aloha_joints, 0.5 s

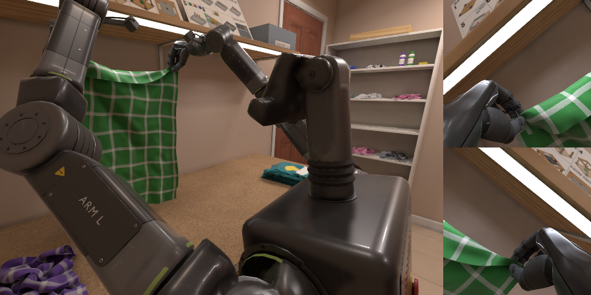R joints 133 22 -67 54 58 -67 27, 684 -176 558, 66 5 -75, 75 6 66, 0, tips 16 43 122, 20 58 125, 5 58 125, -13 53 122, -28 55 110. L joints 127 14 -51 51 45 -71 23, 691 134 556, 66 -7 -75, -74 8 -67, 0, tips 16 -43 122, 21 -58 125, 5 -58 124, -12 -55 122, -28 -56 109. Torso joints 183. Base. Camera -28 348 468, 65 -72 -24, -75 -67 0
[2.224, 0.244, -0.890, 0.882, 0.789, -1.240, 0.406, 0.00, 0.016, -0.043, 0.122, 0.021, -0.058, 0.125, 0.005, -0.058, 0.124, -0.012, -0.055, 0.122, -0.028, -0.056, 0.109, 2.330, 0.387, -1.173, 0.935, 1.020, -1.168, 0.475, 0.00, 0.016, 0.043, 0.122, 0.020, 0.058, 0.125, 0.005, 0.058, 0.125, -0.013, 0.053, 0.122, -0.028, 0.055, 0.110, 0.183, 0.000, 0.000, 0.000]

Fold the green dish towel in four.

[2.221, 0.247, -0.889, 0.888, 0.785, -1.235, 0.412, 0.00, 0.016, -0.052, 0.118, 0.021, -0.051, 0.123, 0.005, -0.057, 0.124, -0.012, -0.055, 0.122, -0.028, -0.056, 0.109, 2.327, 0.391, -1.174, 0.943, 1.013, -1.161, 0.482, 0.00, 0.017, 0.053, 0.118, 0.020, 0.050, 0.122, 0.005, 0.054, 0.123, -0.013, 0.053, 0.122, -0.028, 0.055, 0.110, 0.183, 0.000, 0.000, 0.000]
